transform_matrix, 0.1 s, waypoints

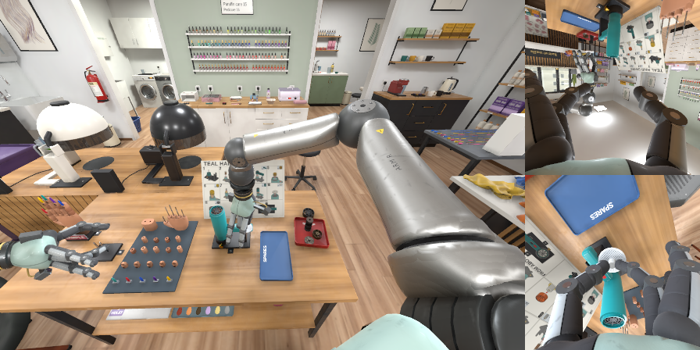R 535 -145 200, -1 -1 -100, -67 74 0, 6, tips 0 -13 144, 23 79 145, 0 10 146, -23 86 142. L 584 264 294, 16 -93 -34, 99 17 1, 61, tips 0 40 145, 23 -101 131, 0 -39 147, -23 -101 131. Base. Head -24 36. Camera 135 -34 729, 74 -32 -59, -40 -92 0
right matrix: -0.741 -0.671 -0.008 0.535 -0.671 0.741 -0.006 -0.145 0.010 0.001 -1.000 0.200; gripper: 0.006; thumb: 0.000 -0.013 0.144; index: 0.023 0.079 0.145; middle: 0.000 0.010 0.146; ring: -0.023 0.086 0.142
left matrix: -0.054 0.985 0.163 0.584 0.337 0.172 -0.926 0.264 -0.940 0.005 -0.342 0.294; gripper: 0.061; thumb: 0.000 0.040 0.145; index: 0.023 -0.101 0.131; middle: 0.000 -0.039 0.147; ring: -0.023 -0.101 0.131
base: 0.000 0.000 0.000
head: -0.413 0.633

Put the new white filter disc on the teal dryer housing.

right matrix: -0.753 -0.658 -0.007 0.571 -0.658 0.753 -0.005 -0.114 0.008 0.001 -1.000 0.235; gripper: 0.000; thumb: 0.000 -0.002 0.139; index: 0.023 0.078 0.145; middle: 0.000 -0.008 0.138; ring: -0.023 0.087 0.141
left matrix: -0.054 0.985 0.163 0.585 0.337 0.172 -0.926 0.264 -0.940 0.005 -0.341 0.294; gripper: 0.062; index: 0.023 -0.103 0.128; ring: -0.023 -0.103 0.129
head: -0.410 0.633
